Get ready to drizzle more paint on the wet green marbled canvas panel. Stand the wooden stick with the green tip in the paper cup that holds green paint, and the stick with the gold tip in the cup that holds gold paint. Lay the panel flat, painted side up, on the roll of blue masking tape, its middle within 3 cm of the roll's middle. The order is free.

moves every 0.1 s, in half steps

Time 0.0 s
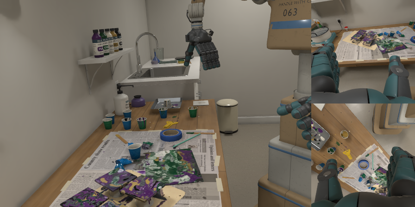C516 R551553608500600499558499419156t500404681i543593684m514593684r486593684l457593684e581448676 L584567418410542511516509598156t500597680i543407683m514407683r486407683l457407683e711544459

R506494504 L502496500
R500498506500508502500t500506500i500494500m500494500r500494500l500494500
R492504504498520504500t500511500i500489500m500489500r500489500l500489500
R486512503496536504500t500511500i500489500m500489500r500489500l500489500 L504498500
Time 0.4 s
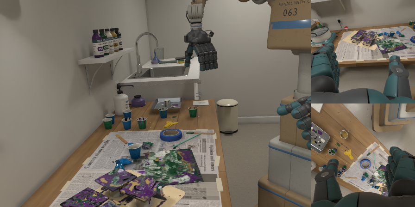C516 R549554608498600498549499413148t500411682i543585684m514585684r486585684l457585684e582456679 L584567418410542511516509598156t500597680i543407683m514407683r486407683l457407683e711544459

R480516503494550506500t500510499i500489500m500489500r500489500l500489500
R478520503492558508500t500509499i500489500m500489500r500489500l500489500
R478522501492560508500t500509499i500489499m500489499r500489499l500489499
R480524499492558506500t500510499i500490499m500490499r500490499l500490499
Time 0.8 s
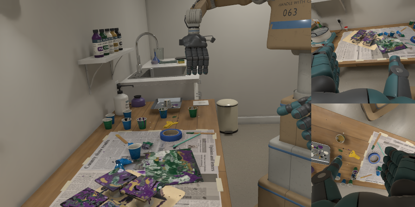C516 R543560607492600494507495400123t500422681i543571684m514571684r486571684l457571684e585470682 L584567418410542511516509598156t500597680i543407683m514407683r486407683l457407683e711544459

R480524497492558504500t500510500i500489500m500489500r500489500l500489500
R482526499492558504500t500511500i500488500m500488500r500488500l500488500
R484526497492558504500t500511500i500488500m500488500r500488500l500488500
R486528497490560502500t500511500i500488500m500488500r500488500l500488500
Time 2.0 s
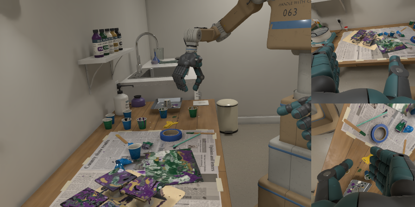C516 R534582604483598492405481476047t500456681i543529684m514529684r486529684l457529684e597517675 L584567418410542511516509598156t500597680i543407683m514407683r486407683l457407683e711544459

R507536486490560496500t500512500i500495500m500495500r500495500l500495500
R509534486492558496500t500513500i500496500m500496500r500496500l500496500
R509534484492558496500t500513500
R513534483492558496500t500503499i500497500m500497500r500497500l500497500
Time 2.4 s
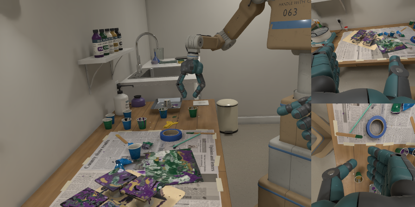C516 R535591600483598492404485522029t500469681i543524684m514524684r486524684l457524684e602530667 L584567418410542511516509598156t500597680i543407683m514407683r486407683l457407683e711544459

R515536481494558496500t500508497i500495499m500495499r500495499l500495499
R519536479494560494500t500505500i500499500m500499500r500499500l500499500
R521534477494558494500t500506498i500499499m500499499r500499499l500499499
R523534475494558494500t500500501i500502500m500502500r500502500l500502500
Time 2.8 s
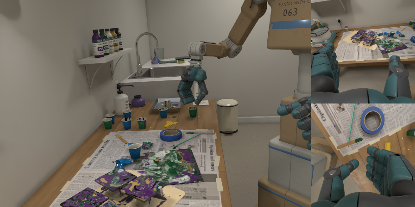C516 R538598596485599494419491558022t500474680i543521683m514521683r486521683l457521683e608541657 L584567418410542511516509598156t500597680i543407683m514407683r486407683l457407683e711544459

R525534473494560494500t500501500
R527534471496560492500t500500501
R529532469496558492500
R532530465496558492500
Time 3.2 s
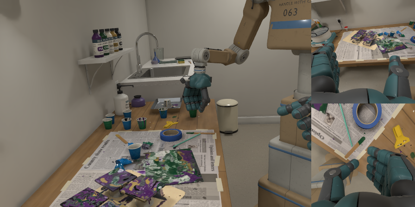C516 R545607589490599497459499591023t500474680i543523683m514523683r486523683l457523683e614549646 L584567418410542511516509598156t500597680i543407683m514407683r486407683l457407683e711544459

R536530464498558492500
R538528462500558492500
R538526462500560490500
R536520466500554492500
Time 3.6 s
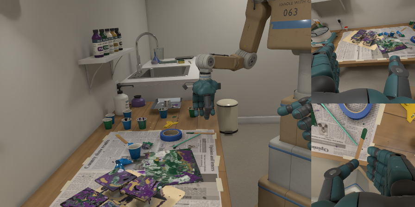C516 R551613582495600499498501600023t500474680i543523683m514523683r486523683l457523683e620556632 L584567418410542511516509598156t500597680i543407683m514407683r486407683l457407683e711544459

R531516469500544494500
R527512475500532494500
R523508481500524496500
R515504489502514498500
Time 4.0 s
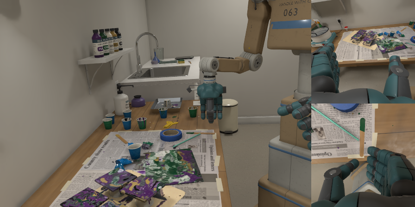C516 R558617575499600500526500596023t500474680i543523683m514523683r486523683l457523683e625558624 L584567418410542511516509598156t500597680i543407683m514407683r486407683l457407683e711544459

hold
hold
hold
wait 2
R502498504
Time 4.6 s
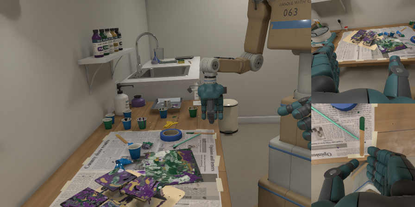C516 R558617575500600501527499596023t500474680i543523683m514523683r486523683l457523683e626558623 L584567418410542511516509598156t500597680i543407683m514407683r486407683l457407683e711544459

hold
hold
R500502502
R492524504498500500500t500501500
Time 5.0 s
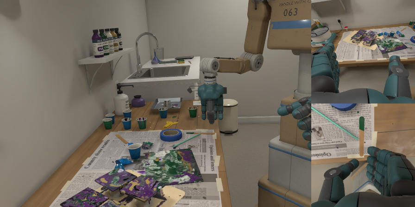C516 R558618575500600501527499596023t500474680i543523683m514523683r486523683l457523683e626558623 L584567418410542511516509598156t500597680i543407683m514407683r486407683l457407683e711544459

R486548503t500505499i500499500m500499500r500499500l500499500
R488552505t500502500
R492542504t500503499
R496530502498500500500t500508497i500497499m500497499r500497499l500497499
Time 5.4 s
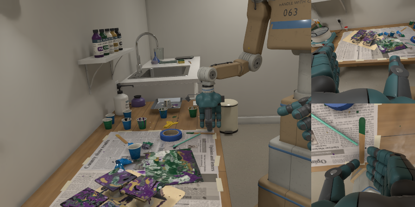C516 R555629576500600500527500596019t500477680i543522683m514522683r486522683l457522683e624558622 L584567418410542511516509598156t500597680i543407683m514407683r486407683l457407683e711544459

R500518502t500501500i500501500m500501500r500501500l500501500
R500508502t500504499i500499500m500499500r500499500l500499500
Rt500507497i500497499m500497499r500497499l500497499
Rt500509497i500496499m500496499r500496499l500496499
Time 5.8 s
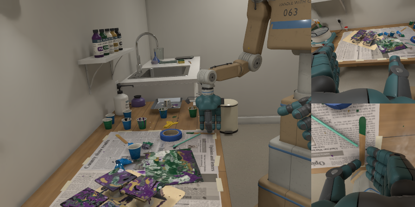C516 R555631576500600499527501596012t500482678i543520682m514520682r486520682l457520682e624558622 L584567418410542511516509598156t500597680i543407683m514407683r486407683l457407683e711544459

Rt500497502i500502501m500502501r500502501l500502501
R502498502t500498502i500501501m500501501r500501501l500501501
R502502502t500494503i500502501m500502501r500502501l500502501
R502506502i500499500m500499500r500499500l500499500
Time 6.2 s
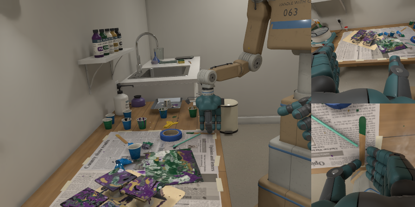C516 R555632576500600499527500596014t500481680i543521683m514521683r486521683l457521683e624558622 L584567418410542511516509598156t500597680i543407683m514407683r486407683l457407683e711544459

R500508502t500496501i500499500m500499500r500499500l500499500
R500508502
R502506502
R502498502
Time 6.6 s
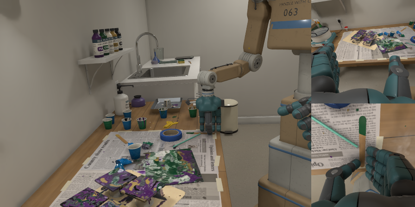C516 R555633576500600499527501596015t500479680i543520683m514520683r486520683l457520683e624558622 L584567418410541511516509598156t500597680i543407683m514407683r486407683l457407683e711544459

hold
hold
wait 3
R500500502502502500500t500498500
Rt500498500
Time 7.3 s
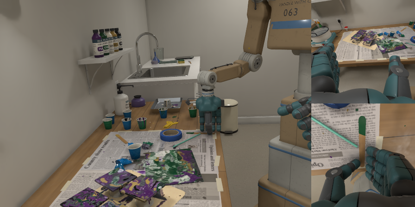C516 R555633576500600500528500596016t500478680i543520683m514520683r486520683l457520683e624558621 L584567418410541511516509598156t500597680i543407683m514407683r486407683l457407683e711544459

R502502502500500500500t500498501
hold
hold
R502500504500500500500t500504499i500498500m500498500r500498500l500498500
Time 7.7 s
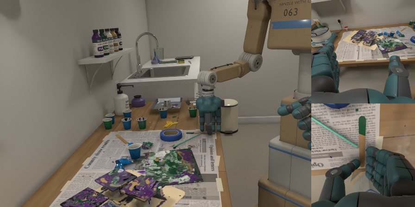C516 R555633576500600500527500596016t500478680i543520683m514520683r486520683l457520683e624558621 L584567418410542511516509598156t500597680i543407683m514407683r486407683l457407683e711544459

R502500506t500511496i500495499m500495499r500495499l500495499
R504502508t500517493i500493498m500493498r500493498l500493498
R504500508t500516494i500493498m500493498r500493498l500493498
Rt500512495i500494498m500494498r500494498l500494498
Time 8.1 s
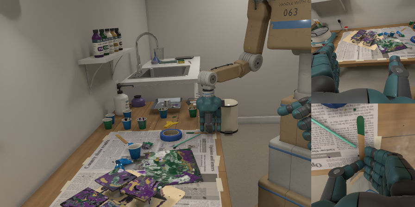C516 R555634577500600500527500596000t500492675i543513681m514513681r486513681l457513681e624558622 L584567418410541511516509598156t500597680i543407683m514407683r486407683l457407683e711544459

R502498506i500496499m500496499r500496499l500496499
Rt500505498i500496499m500496499r500496499l500496499
R502498506t500490506i500503502m500503502r500503502l500503502
Rt500492506i500501502m500501502r500501502l500501502
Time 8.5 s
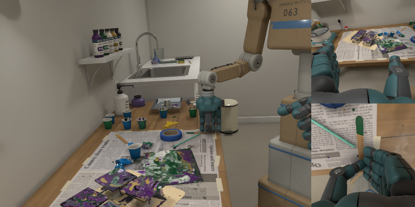C516 R555634577500600500527500596000t500493675i543511681m514511681r486511681l457511681e625558623 L584567418410542511516509598156t500597680i543407683m514407683r486407683l457407683e711544459

Rt500494505i500500502m500500502r500500502l500500502
Rt500498503i500498501m500498501r500498501l500498501
R502500502t500499503i500496501m500496501r500496501l500496501
Rt500497502i500501500m500501500r500501500l500501500
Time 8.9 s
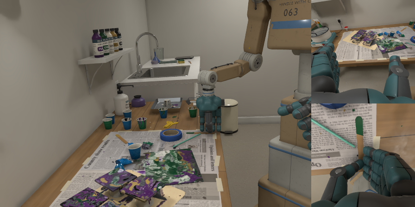C516 R555633577500600500527500596000t500490679i543510684m514510684r486510684l457510684e625558623 L584567418410541511516509598156t500597680i543407683m514407683r486407683l457407683e711544459

Rt500505498i500497499m500497499r500497499l500497499
Rt500512494i500493497m500493497r500493497l500493497
Rt500516493i500491497m500491497r500491497l500491497
Rt500514493
Rt500509496i500496498m500496498r500496498l500496498
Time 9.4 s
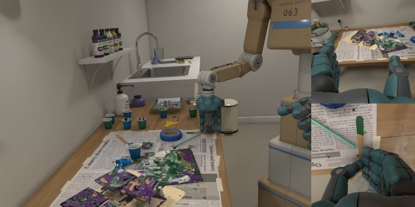C516 R556633577500600500527500596000t500493678i543508683m514508683r486508683l457508683e625558623 L584567418410541511516509598156t500597680i543407683m514407683r486407683l457407683e711544459

Rt500503498i500498499m500499499r500499499l500498499
Rt500498501i500501500m500501500r500501500l500501500
Rt500496501m500502500r500502500
hold
Rt500494501i500502500m500503500r500503500l500502500
Rt500489503i500507501m500508501r500508501l500507501
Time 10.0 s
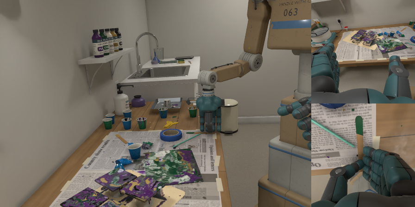C516 R556633578500600500527500596000t500491678i543509683m514509683r486509683l457509683e625558623 L584567418410542511516509598156t500597680i543407683m514407683r486407683l457407683e711544459

Rt500486503i500509501m500509501r500509501l500509501
Rt500487502i500508500m500508500r500508500l500508500
Rt500488502m500505500r500505500
Rt500490502i500502500m500502500r500502500l500502500
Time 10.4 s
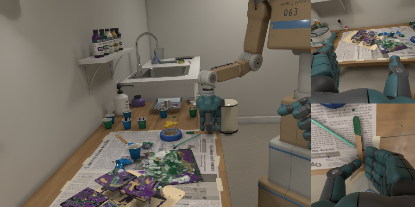C516 R556633578500600500527500596013t500480680i543519683m514519683r486519683l457519683e625558623 L584567418410542511516509598156t500597680i543407683m514407683r486407683l457407683e711544459

Rt500495501
R502498502t500496501
R500482502
R500462502
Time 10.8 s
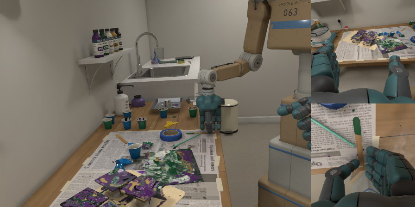C516 R555631577500600500527500596018t500476680i543520684m514520684r486520684l457520684e625558623 L584567418410542511516509598156t500597680i543407683m514407683r486407683l457407683e711544459

R500450502t500501500
R502450502
R500452502
R500456502
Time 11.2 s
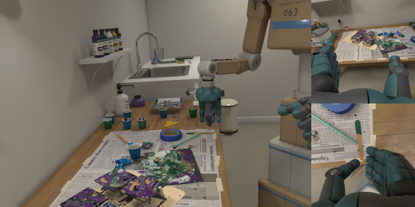C516 R556620578500600500527500596017t500476680i543520684m514520684r486520684l457520684e624558625 L584567418410541511516509598156t500597680i543407683m514407683r486407683l457407683e711544459

R500472502t500501500
hold
hold
R500524500500494500500
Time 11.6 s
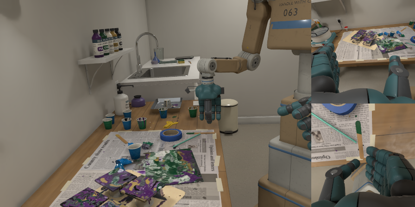C516 R555619578500600500527500596017t500477680i543520684m514520684r486520684l457520684e623557626 L584567418410542511516509598156t500597680i543407683m514407683r486407683l457407683e711544459

R498548498500486500500
R500552498500486500500
R500540498498490500500
R500528500498494500500
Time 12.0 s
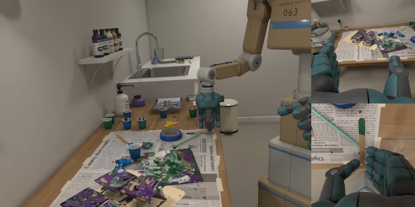C516 R555630577501600500518500598017t500477680i543520684m514520684r486520684l457520684e624558623 L584567418410542511516509598156t500597680i543407683m514407683r486407683l457407683e711544459

R500518502500496502500
hold
R502500502500500500500
hold
hold
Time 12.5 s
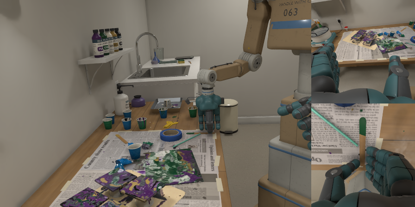C516 R555632577500600500517500599017t500477680i543520684m514520684r486520684l457520684e624558623 L584567418410541511516509598156t500597680i543407683m514407683r486407683l457407683e711544459

hold
R500502502
R500506502
R502506502
R502506502
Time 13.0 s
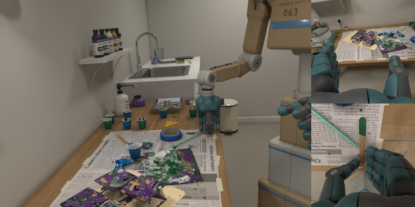C516 R555633577500600500517500599017t500477680i543520684m514520684r486520684l457520684e624558622 L584567418410542511516509598156t500597680i543407683m514407683r486407683l457407683e711544459

R502508502
R502498502
hold
hold
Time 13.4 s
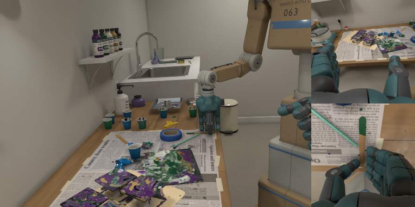C516 R555633577500600500517500599016t500477680i543520684m514520684r486520684l457520684e624558622 L584567417410541511516509598156t500597680i543407683m514407683r486407683l457407683e711544459

hold
R500498502
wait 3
R500500502
hold
hold
R502504502500500502500
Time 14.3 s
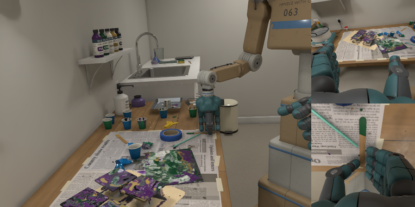C516 R555633577500600500517500599016t500478680i543520684m514520684r486520684l457520684e624558622 L584567418410541511516509598156t500597680i543407683m514407683r486407683l457407683e711544459

R502506502498500502500
Rt500499501
hold
Rt500498501
hold
Rt500501501i500497500m500497500r500497500l500497500
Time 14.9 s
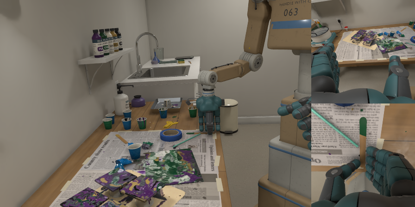C516 R555633577499600499517501599015t500478680i543520684m514520684r486520684l457520684e625558623 L584567418410541511516509598156t500597680i543407683m514407683r486407683l457407683e711544459

Rt500504500i500495500m500495500r500495500l500495500
Ri500495500m500495500r500495500l500495500
Rt500505500i500495500m500495500r500495500l500495500
Ri500495500m500495500r500495500l500495500
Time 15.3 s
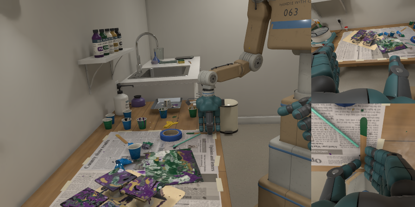C516 R555633576499600499517501599008t500481680i543514684m514514684r486514684l457514684e625558623 L584567417410541511516509598156t500597680i543407683m514407683r486407683l457407683e711544459

Rt500504500i500495500m500495500r500495500l500495500
Rt500504500i500495500m500495500r500495500l500495500
Rt500505500i500496500m500496500r500496500l500496500
hold
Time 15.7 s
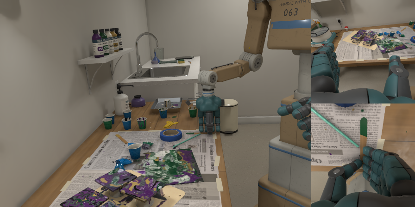C516 R555633576499600499517501599000t500484680i543509684m514509684r486509684l457509684e625558623 L584567417410541511516509598156t500597680i543407683m514407683r486407683l457407683e711544459

Rt500504500
Rt500503499i500498499m500498499r500498499l500498499
Rt500509496i500495498m500495498r500495498l500495498
Rt500516492i500493497m500493497r500493497l500493497
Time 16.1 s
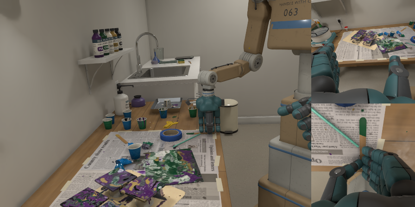C516 R555633576499600499517501599000t500488679i543506683m514506683r486506683l457506683e625558623 L584567417410541511516509598156t500597680i543407683m514407683r486407683l457407683e711544459

Rt500517492i500493497m500493497r500493497l500493497
Ri500493497m500493497r500493497l500493497
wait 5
R500478510
R493456516502498500500
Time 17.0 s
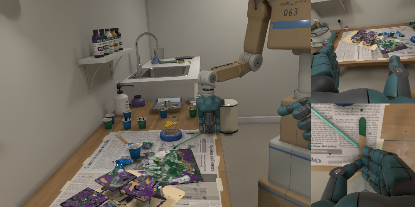C516 R555633577499600499517501599000t500488679i543506683m514506683r486506683l457506683e624558623 L584567417410542511516509598156t500597680i543407683m514407683r486407683l457407683e711544459

R481444525508486502500
R470448539516474503500
R456458552522460501500
R445468566528450501500
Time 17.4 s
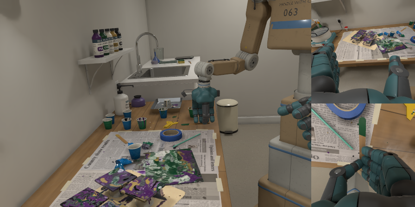C516 R548621585496599509498490600000t500488679i543506683m514506683r486506683l457506683e619557627 L584567418410541511516509598156t500597680i543407683m514407683r486407683l457407683e711544459

R440474575532448499500
R440476577534448496500
R440476579536448494500
R438474579536450492500
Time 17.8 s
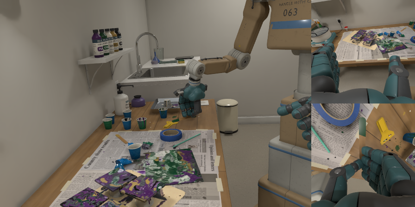C516 R535616602490594532459467585000t500488679i543506683m514506683r486506683l457506683e609554629 L584567418410542511516509598156t500597680i543407683m514407683r486407683l457407683e711544459

R440470579537452488500
R440466579537452486500
R442464577537454482500
R444464578539456478500
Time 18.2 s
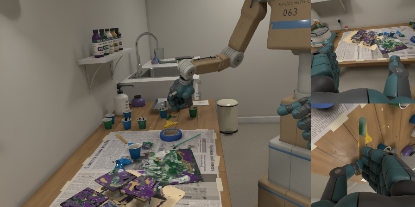C516 R521609620485584553429454553000t500488679i543506683m514506683r486506683l457506683e600550630 L584567418410542511516509598156t500597680i543407683m514407683r486407683l457407683e711544459

R446460578539458476500
R448458578539460474500
R450456576539464472500
R453456574540466468500
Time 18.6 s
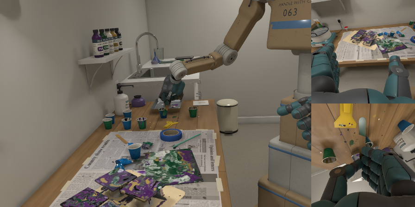C516 R509601637483568571409461515000t500488679i543506683m514506683r486506683l457506683e592546631 L584567418410542511516509598156t500597680i543407683m514407683r486407683l457407683e711544459

R455454570540468466500
R461456564540472464500
R467462555534478468500
R474468545527482473500
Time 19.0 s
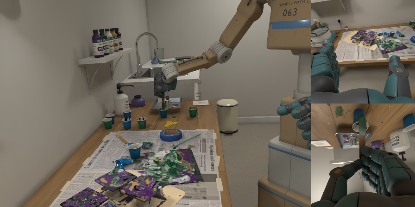C516 R499592652483550585402487488000t500488679i543506683m514506683r486506683l457506683e585542630 L584567418410542511516509598156t500597680i543407683m514407683r486407683l457407683e712544459

R482476535521488479500
R489484526515492487500
R495490514506496494500
R502496504502498498500
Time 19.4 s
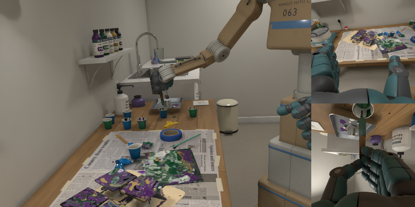C516 R496588658483542589402501481000t500488679i543506683m514506683r486506683l457506683e583541629 L584567418410542511516509598156t500597680i543407683m514407683r486407683l457407683e712544459

hold
hold
hold
hold
R504494498
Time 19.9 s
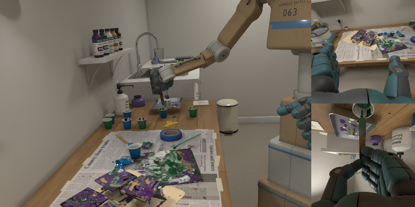C516 R496588658483542589402501480000t500488679i543506683m514506683r486506683l457506683e583541629 L584567418410542511516509598156t500597680i543407683m514407683r486407683l457407683e712544459

R506494498
hold
R504496498
hold
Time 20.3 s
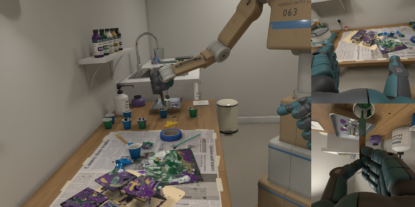C516 R496588657482542589402501480000t500488679i543506683m514506683r486506683l457506683e583541629 L584567418410542511516509598156t500597680i543407683m514407683r486407683l457407683e712544459

hold
R502502510
R499510520500500502500
R497522524
